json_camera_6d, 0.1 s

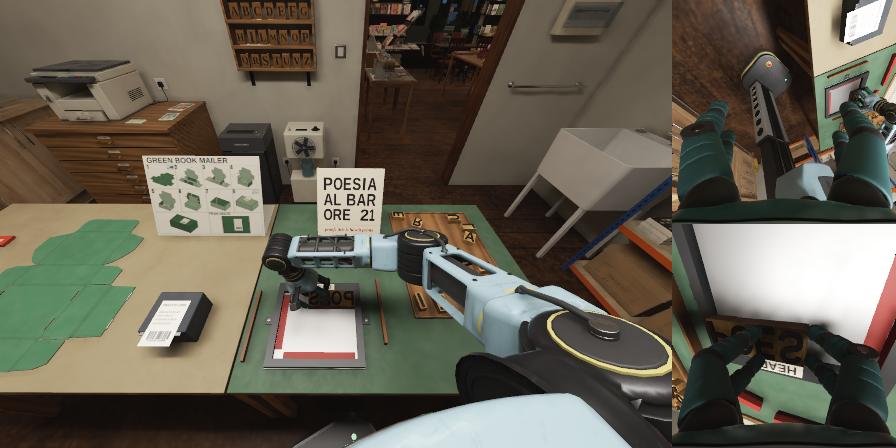R -61 216 658, 31 69 66, -95 22 22, 45, tips 19 -30 131, 19 31 131, -19 32 131, -19 -30 131. L -473 280 149, 35 54 76, 28 -84 47, 112, tips 19 66 131, 19 -66 131, -19 -66 131, -19 66 131. Base. Camera 654, 0 -72 -70
{"right": {"position": [-0.061, 0.216, 0.658], "rotation": [-0.004, 0.695, -0.719, -0.952, 0.217, 0.216], "gripper": 0.045, "thumb": [0.019, -0.030, 0.131], "index": [0.019, 0.031, 0.131], "middle": [-0.019, 0.032, 0.131], "ring": [-0.019, -0.030, 0.131]}, "left": {"position": [-0.473, 0.280, 0.149], "rotation": [-0.893, -0.045, 0.448, 0.279, -0.837, 0.470], "gripper": 0.112, "thumb": [0.019, 0.066, 0.131], "index": [0.019, -0.066, 0.131], "middle": [-0.019, -0.066, 0.131], "ring": [-0.019, 0.066, 0.131]}, "base": [0.000, 0.000, 0.000]}

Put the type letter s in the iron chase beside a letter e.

{"right": {"position": [-0.065, 0.215, 0.657], "rotation": [-0.005, 0.695, -0.719, -0.951, 0.218, 0.217], "gripper": 0.044, "thumb": [0.019, -0.030, 0.131], "index": [0.019, 0.030, 0.131], "middle": [-0.019, 0.030, 0.131], "ring": [-0.019, -0.031, 0.131]}, "left": {"position": [-0.473, 0.280, 0.149], "rotation": [-0.893, -0.046, 0.448, 0.279, -0.837, 0.471], "gripper": 0.112, "thumb": [0.019, 0.066, 0.131], "index": [0.019, -0.066, 0.131], "middle": [-0.019, -0.066, 0.131], "ring": [-0.019, 0.066, 0.131]}, "base": [0.000, 0.000, 0.000]}
